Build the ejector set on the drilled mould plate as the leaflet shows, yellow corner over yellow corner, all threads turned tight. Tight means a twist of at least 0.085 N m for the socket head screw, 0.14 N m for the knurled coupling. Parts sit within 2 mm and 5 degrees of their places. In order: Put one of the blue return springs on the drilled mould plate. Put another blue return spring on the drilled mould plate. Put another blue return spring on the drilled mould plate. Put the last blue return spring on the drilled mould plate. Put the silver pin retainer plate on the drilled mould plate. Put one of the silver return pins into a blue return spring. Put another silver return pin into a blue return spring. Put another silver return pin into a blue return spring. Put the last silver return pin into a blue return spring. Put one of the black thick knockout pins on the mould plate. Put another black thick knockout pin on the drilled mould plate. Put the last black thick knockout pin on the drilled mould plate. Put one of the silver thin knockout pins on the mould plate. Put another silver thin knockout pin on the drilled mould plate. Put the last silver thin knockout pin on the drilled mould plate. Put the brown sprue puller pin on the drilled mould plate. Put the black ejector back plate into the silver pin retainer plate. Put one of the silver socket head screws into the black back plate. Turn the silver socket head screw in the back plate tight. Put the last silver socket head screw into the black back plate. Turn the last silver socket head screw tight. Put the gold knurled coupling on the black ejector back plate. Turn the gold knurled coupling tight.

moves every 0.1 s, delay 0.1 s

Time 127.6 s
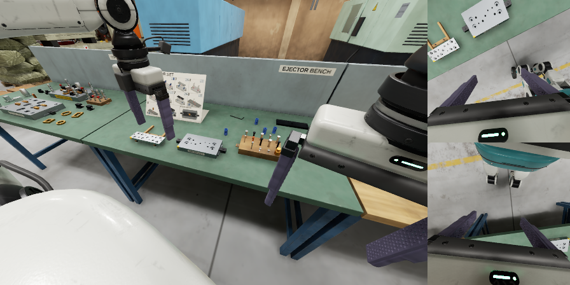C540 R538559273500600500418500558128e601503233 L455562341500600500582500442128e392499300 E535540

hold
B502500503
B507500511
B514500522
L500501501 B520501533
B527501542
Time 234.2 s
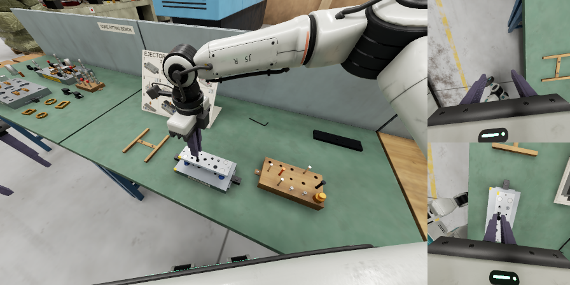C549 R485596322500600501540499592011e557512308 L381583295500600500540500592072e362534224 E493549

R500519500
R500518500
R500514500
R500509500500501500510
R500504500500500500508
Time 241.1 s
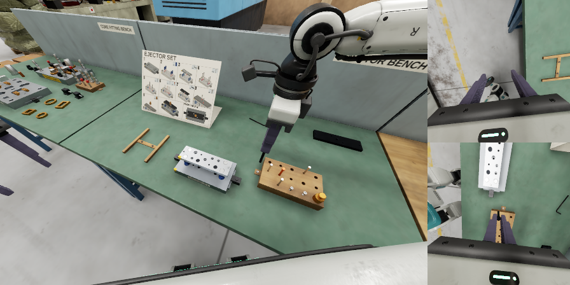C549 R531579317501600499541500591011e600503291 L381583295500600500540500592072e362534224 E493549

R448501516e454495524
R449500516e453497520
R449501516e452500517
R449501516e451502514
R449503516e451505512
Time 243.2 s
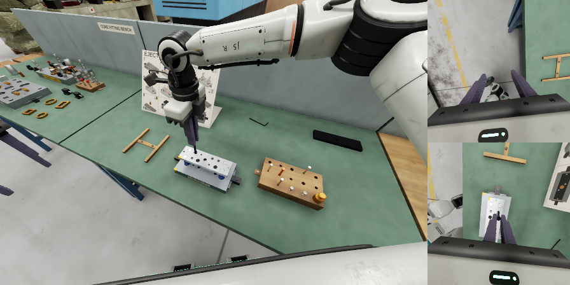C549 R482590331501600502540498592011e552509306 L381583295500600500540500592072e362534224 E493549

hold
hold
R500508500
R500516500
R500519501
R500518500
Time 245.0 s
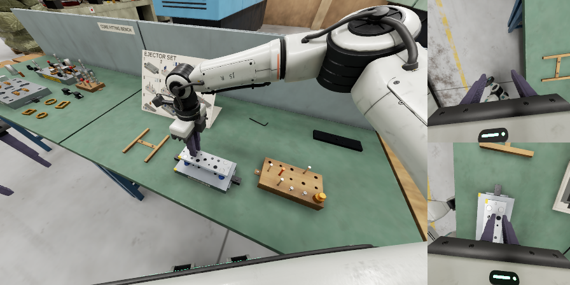C549 R482605331501600501540498592019e550516308 L381583295500600500540500592072e362534224 E493549

R506480500
R519479497
R532482493
R542486491499500501500e543484494
R547491489
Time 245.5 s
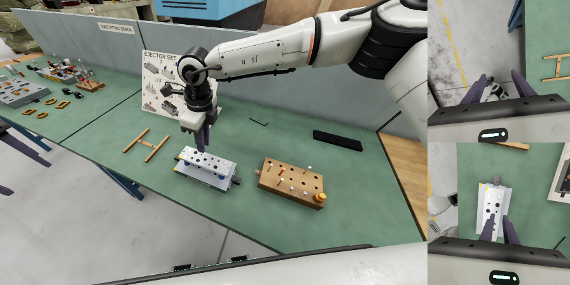C549 R495595329500600502540498592023e565509306 L381583295500600500540500592072e362534224 E493549

R549495489
R549498489
R549499489
R549499490
R550500490
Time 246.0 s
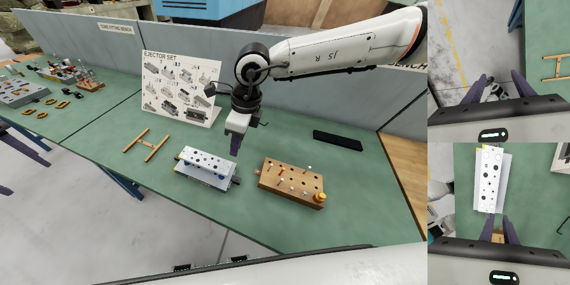C549 R522593323499600501540499592023e592507298 L381583295500600500540500592072e362534224 E493549

R549502489499500499500e542503476
R548503489e539505474
R544505491e537509474
R533510493
R521513496
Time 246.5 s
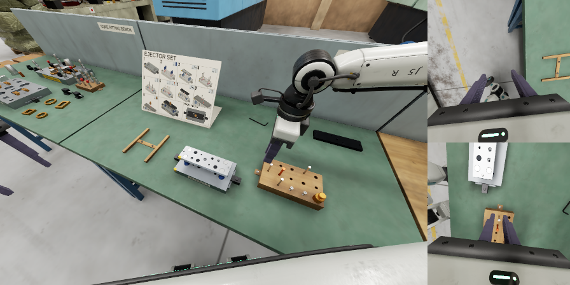C549 R546596317500600501540500592023e613512285 L381583295500600500540500592072e362534224 E493549

R509512498
R502510499
R500507500
R500504501
hold
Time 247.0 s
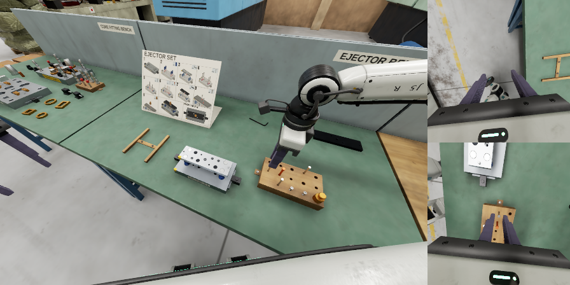C549 R549601317500600500540500592023e614514284 L381583295500600500540500592072e362534224 E493549

hold
hold
R500505500
R500509501499500501500
R500509501
R500506500
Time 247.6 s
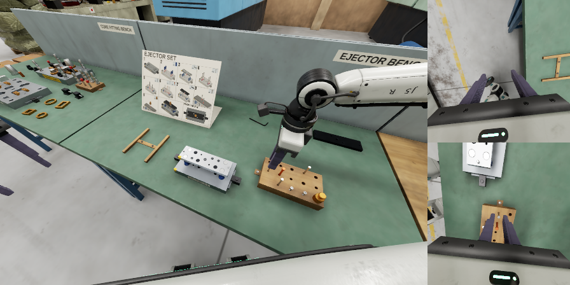C549 R549603317500600499540501592023e614515285 L381583295500600500540500592072e362534224 E493549

R500503500
hold
hold
R500500500500500500477
hold
hold
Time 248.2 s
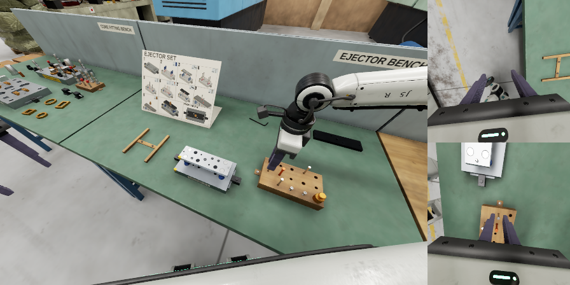C549 R549604317499600499540501592023e614516285 L381583295500600500540500592072e362534224 E493549

hold
hold
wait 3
R500490500
R500479500
R500472500
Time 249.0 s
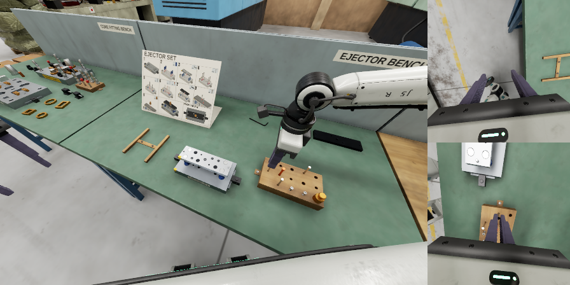C549 R549601317499600500540501592007e614514284 L381583295500600500540500592072e362534224 E493549

R498469500e498485495
R490466501
R479466502
R465473503500500499500
R454482505
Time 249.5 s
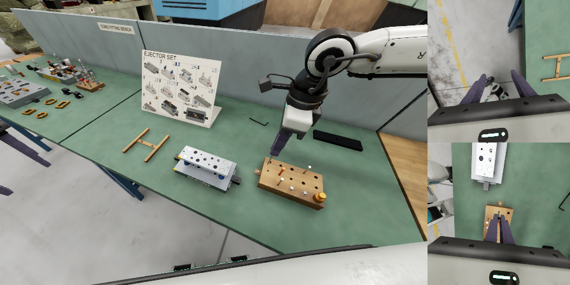C549 R542583318500600500540500592007e607505287 L381582295500600500540500592072e362534224 E493549

R449490505
R447495505e455488522
R447499505e453491520
R450502506e455496517
R460508505
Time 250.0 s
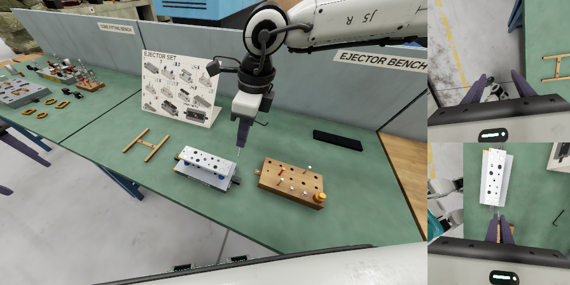C549 R514580321501600499540500592007e581500299 L381583295500600500540500592072e362534224 E493549

R472513503
R486513501
R496511500
R500507500
R501504501
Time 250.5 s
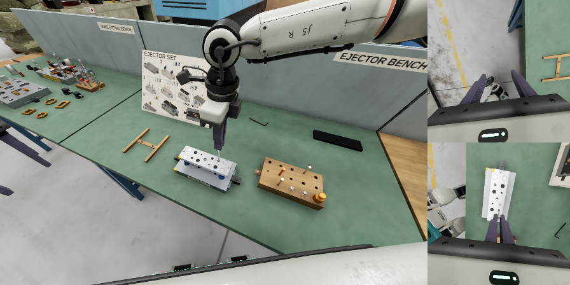C549 R503586322500600500540500592007e574502302 L381583295500600500540500592072e362534224 E493549

hold
R500501500
hold
hold
R500504500
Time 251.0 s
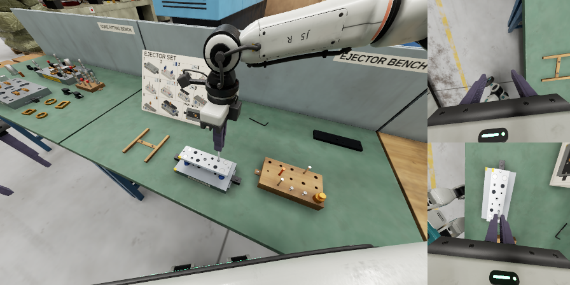C549 R503587322500600500540500592007e574502303 L381583295500600500540500592072e362534224 E493549

R500508500501500500500
R500508500
R500506500
R500504500
hold
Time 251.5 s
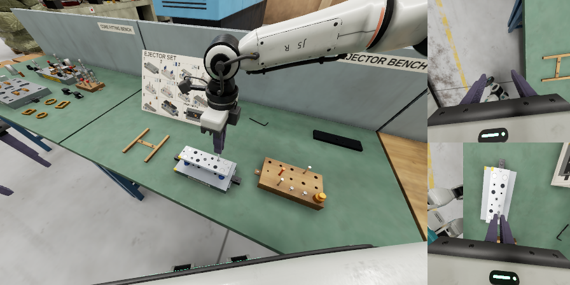C549 R503590322500600501540499592007e574504303 L381583295500600500540500592072e362534224 E493549

hold
hold
R500508500
R500516500
R500519500
R500519500
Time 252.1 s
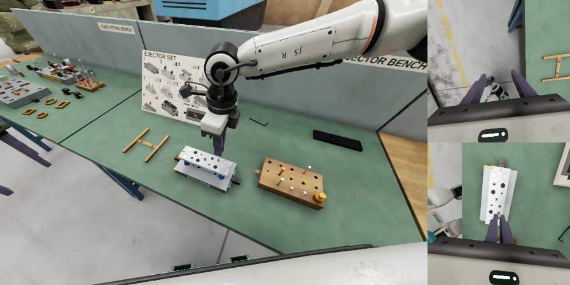C549 R503595322500600501540499592007e573506304 L381583295500600500540500592072e362534224 E493549

R500519500
R500518500500500501500
R500513500
R500509500500500500510e498501501
R500505500500500500508
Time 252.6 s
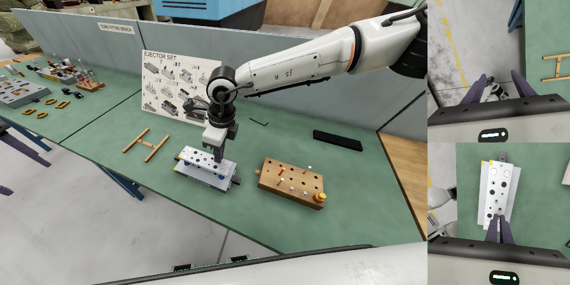C549 R503604322499600501540500592007e572510306 L381583295500600500540500592072e362534224 E493549

hold
hold
hold
hold
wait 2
R502489499500500500508
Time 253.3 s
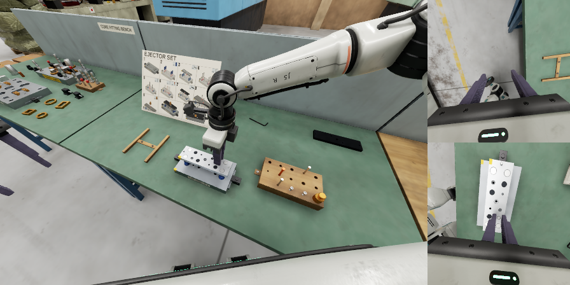C549 R504605322499600501540500592015e572510306 L381583295500600500540500592072e362534224 E493549

R507478498
R521477493
R536482486
R546487483
R551492481e547496476
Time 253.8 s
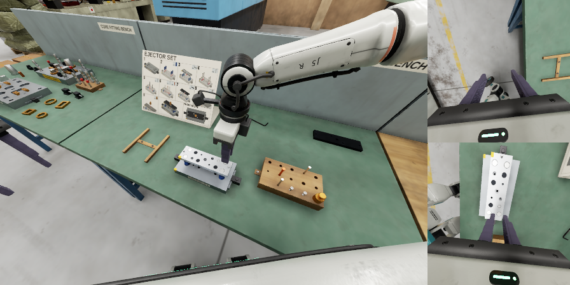C549 R515595317499600501540499592023e589505299 L381583295500600500540500592072e362534224 E493549

R552497481499500499500e548500473
R552499481e548506470
R553501481e547511466
R550504482
R540509485
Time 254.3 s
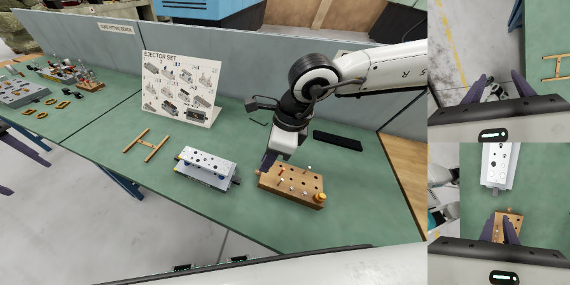C549 R544594307499600501540500592023e616509281 L381583295500600500540500592072e362534224 E493549

R528513489
R515514495e512516491
R506512499e503511500
R501509500e498505504
R500505500e498503503
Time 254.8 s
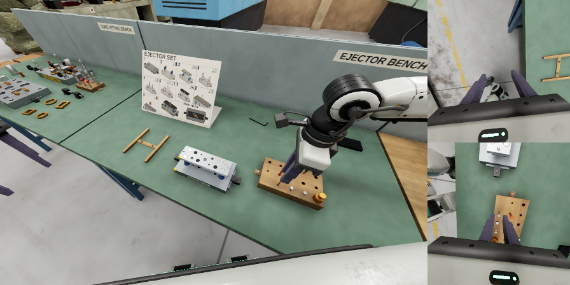C549 R554600303500600500540500592023e622517275 L381583295500600500540500592072e362534224 E493549

hold
hold
R499505501
R498510501
R499509500
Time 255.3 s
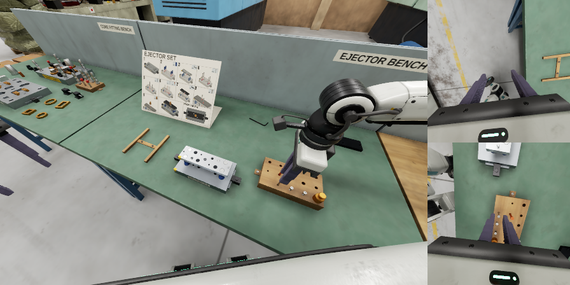C549 R554602303500600500540500592023e622517277 L381583295500600500540500592072e362534224 E493549

R500506500
hold
R500501500
R500500500500501500477
hold
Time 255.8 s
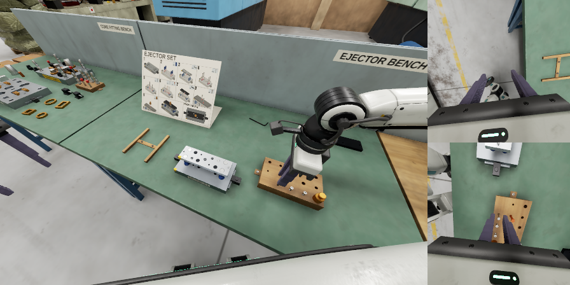C549 R553604303500600500540500592023e622518277 L381583295500600500540500592072e362534224 E493549

hold
hold
hold
hold
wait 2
R500490500
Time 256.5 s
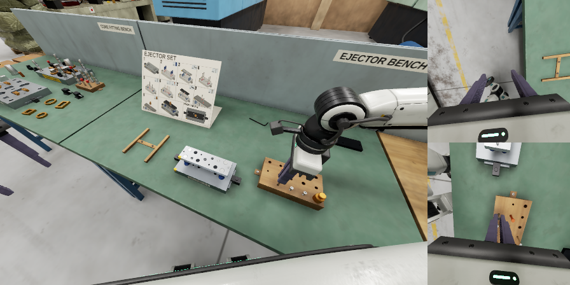C549 R553604303500600500541500591007e621518277 L381583295500600500540500592072e362534224 E493549

R500479500
R500472500
R498468501
R489467504
R479468508e481476514
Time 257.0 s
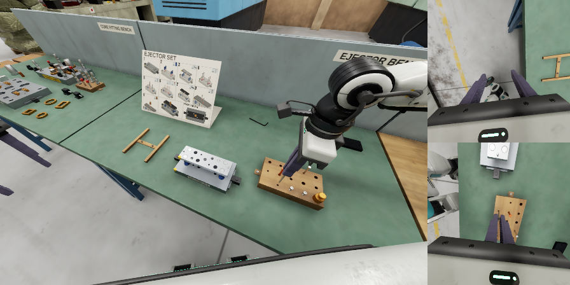C549 R551589304500600500541500591007e621513276 L381583295500600500540500592072e362534224 E493549

R466475513e469473524
R456483517e460476531
R451490518e455481532
R449494518e454486529
R450497519e453491526
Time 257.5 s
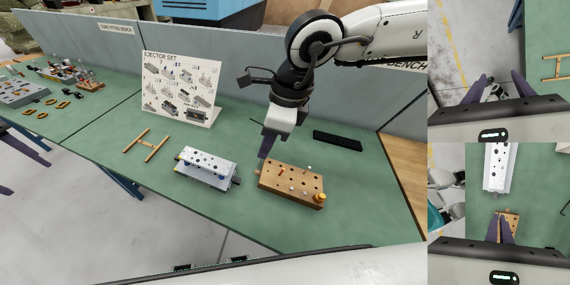C549 R528580313501600500541500591007e599501291 L381583295500600500540500592072e362534224 E493549

R450499519e453496523
R450501519e452499520
R452503519e453502517
R461508516e461505513
R472512512
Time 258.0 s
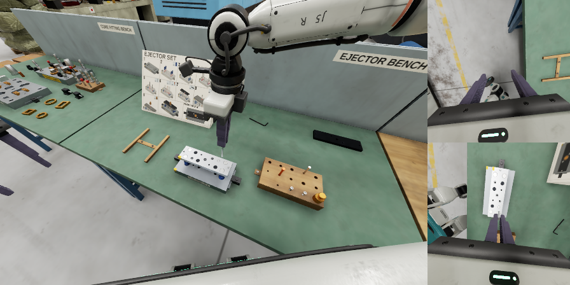C549 R502581322501600499541500591007e573501302 L381583295500600500540500592072e362534224 E493549

R486513507
R496511502
R500508500
R501505500
hold
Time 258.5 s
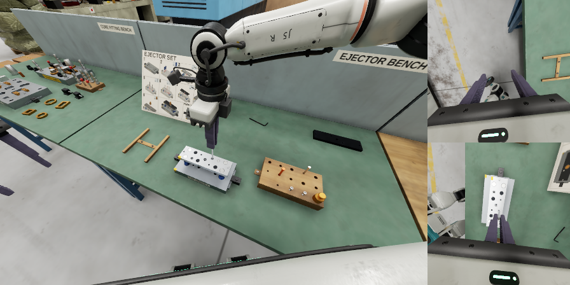C549 R498587324500600500541500591007e569503304 L381583295500600500540500592072e362534224 E493549

hold
hold
R500504501
R499508501499499500500
R499509500
R499507500
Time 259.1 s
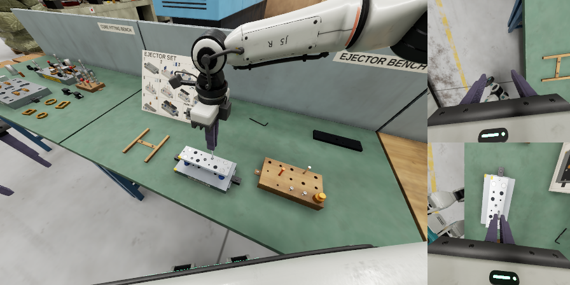C549 R498589324500600499540501592007e568505305 L381583295500600500540500592072e362534224 E493549

hold
R500501500
hold
hold
R500508500
R500516500
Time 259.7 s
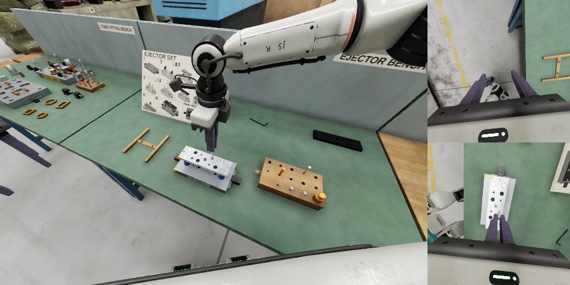C549 R498592324500600499540501592007e568506305 L381583295500600500540500592072e362534224 E493549

R500519500
R500518500
R500518500
R500518500
R500514500
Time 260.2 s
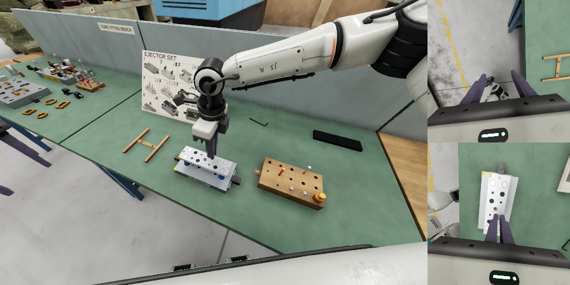C549 R498602324500600499540501592007e567511307 L381583295500600500540500592072e362534224 E493549

R500510500501500500510
R500505500501500500508
hold
hold
hold
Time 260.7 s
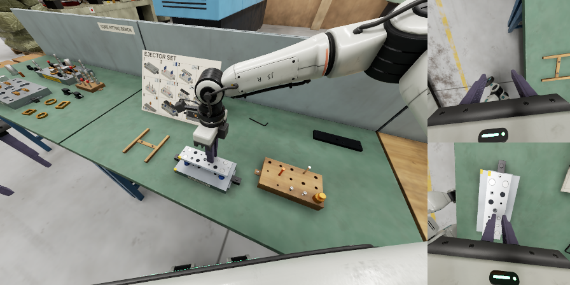C549 R498605324500600500540500592016e567512307 L381583295500600500540500592072e362534224 E493549

hold
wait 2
R502489500500500500508
R507479499
R521478497
R535483496e532487489
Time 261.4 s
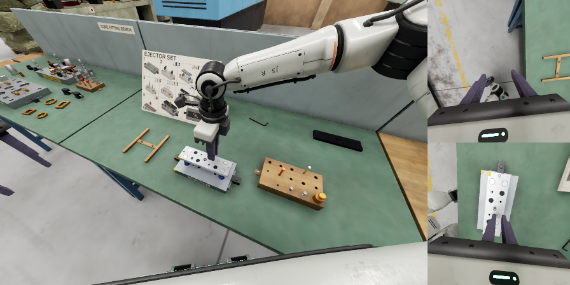C549 R500599324500600500540500592015e572509306 L381583295500600500540500592072e362534224 E493549

R545487495
R549492494
R551495494
R552497494
R551499494e543503475
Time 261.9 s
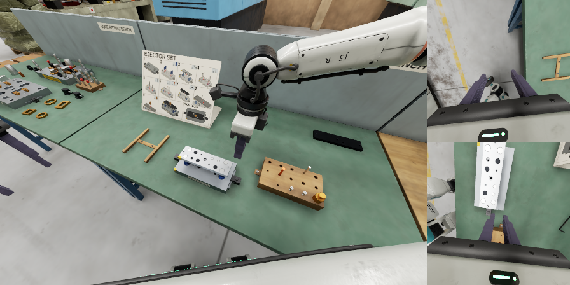C549 R526593321499600500540500592023e598507295 L381583295500600500540500592072e362534224 E493549

R551500494
R551500493
R552500494
R551501494
R551502494
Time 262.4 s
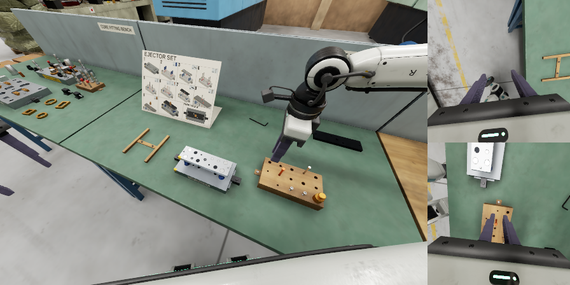C549 R555593317499600500540500592023e620514277 L381583295500600500540500592072e362534224 E493549

R550503494
R548505495
R538509496
R526512497
R513512499
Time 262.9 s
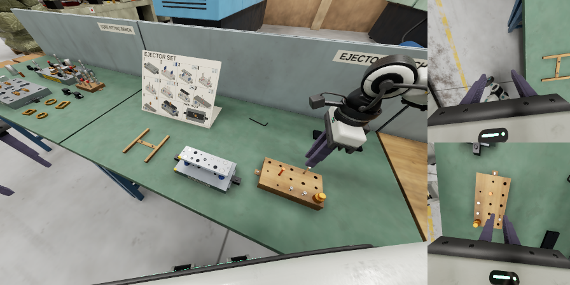C549 R578597314499600500540500592023e632526260 L381583295500600500540500592072e362534224 E493549

R504510500500501499500
R500507500
R499504500
hold
hold
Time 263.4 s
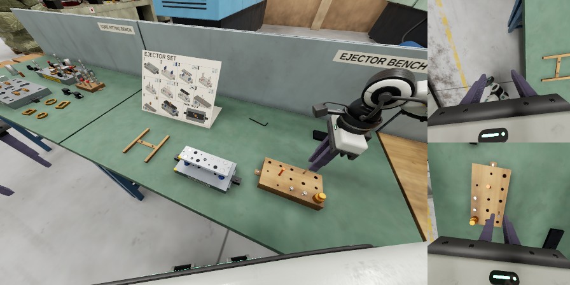C549 R581601314500600500541500591023e632527259 L381583295500600500540500592072e362534224 E493549

hold
R499505501
R499510501
R500510501e499505503
R500506501e500506501
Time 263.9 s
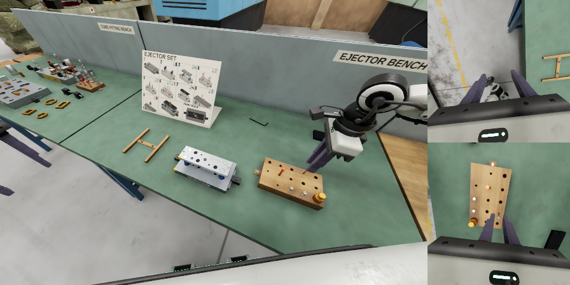C549 R580604314500600500541500591023e632528260 L381583295500600500540500592072e362534224 E493549

R500503500500500500500
hold
R500500500500500500477
hold
hold
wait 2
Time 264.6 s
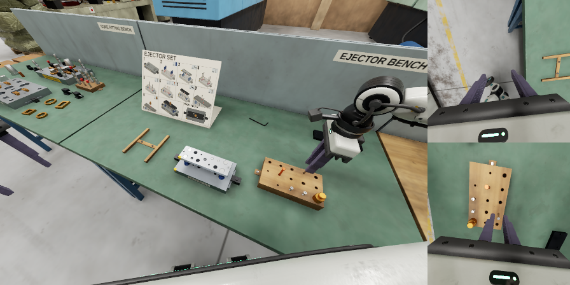C549 R580605314500600500541500591008e632528260 L381583295500600500540500592072e362534224 E493549

hold
hold
hold
R500490500
R500479500
R500473499
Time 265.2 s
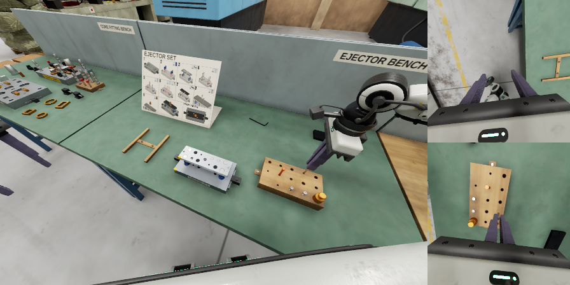C549 R580600314500600500541500591007e632528260 L381583295500600500540500592072e362534224 E493549

R498471500
R491469501
R481468502
R467474503
R456482505e479475532
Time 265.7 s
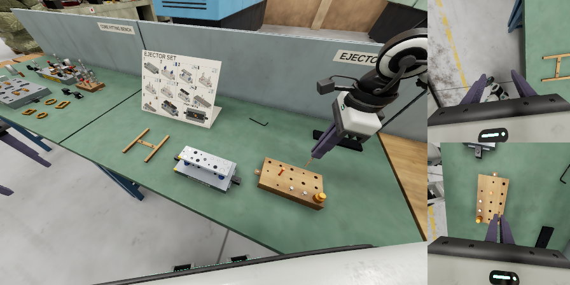C549 R572584315500600500541500591007e628521266 L381583295500600500540500592072e362534224 E493549

R451489505e474473534
R449492505e471476533
R449496505e468480532
R449498505
R449499505
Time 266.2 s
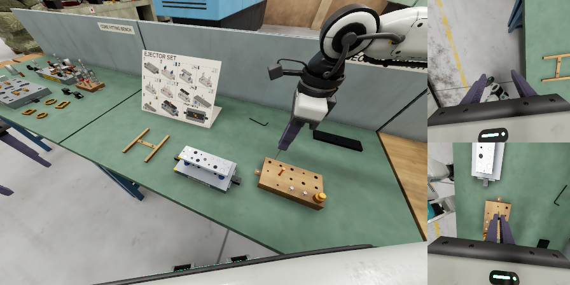C549 R544580318501600500541500591007e611508285 L381583295500600500540500592072e362534224 E493549

R449500505
R449500505
R449500506e456491522
R449500506e455492519
R449500505e454495516
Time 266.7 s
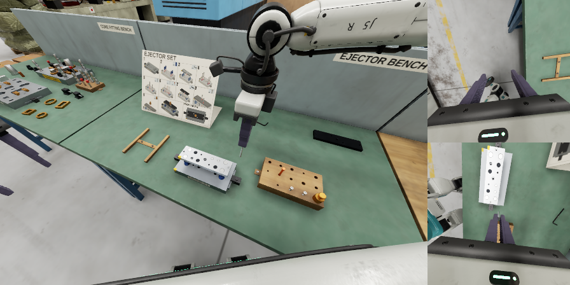C549 R515580321501600499541500591007e586503299 L381583295500600500540500592072e362534224 E493549

R449500505
R449501505
R449503505
R451505505
R461508505
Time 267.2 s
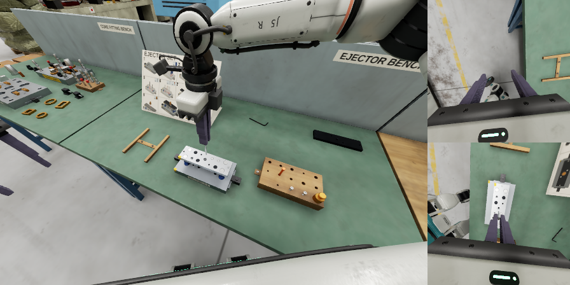C549 R487581324501600499541500591007e559505305 L381583295500600500540500592072e362534224 E493549

R473510504
R486511502
R496510501
R501507501
R501504500
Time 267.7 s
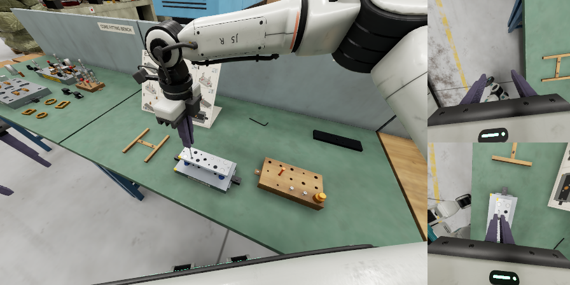C549 R480586325500600500541500591007e552508306 L381583295500600500540500592072e362534224 E493549

hold
hold
hold
R500504500
R500508501
R500509501
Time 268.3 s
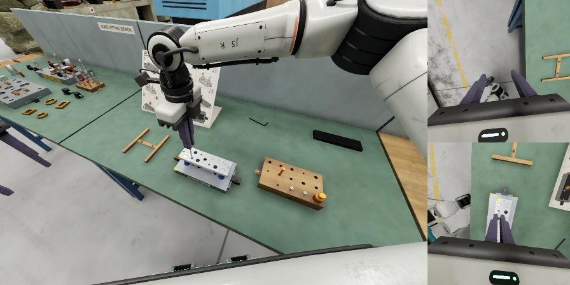C549 R480588325500600500541500591007e551509306 L381583295500600500540500592072e362534224 E493549

R499507500
R499504499
hold
hold
R501508500
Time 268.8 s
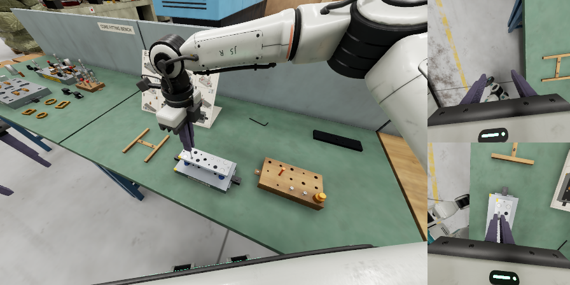C549 R479590325500600500541500591007e551510307 L381583295500600500540500592072e362534224 E493549

R501516500
R500519501e497505501
R500518500501500500500e497504501
R500518500
R500518500
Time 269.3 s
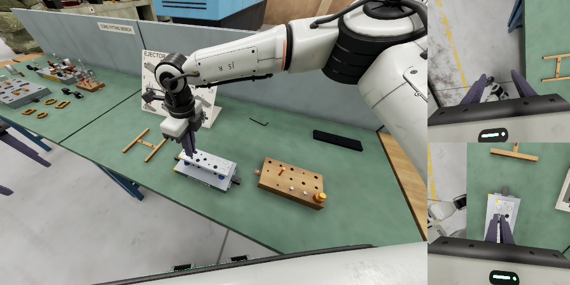C549 R480600325500600501541499591007e550514308 L381583295500600500540500592072e362534224 E493549

R500514500
R500509500500500500510
R500504500500500500508
hold
hold
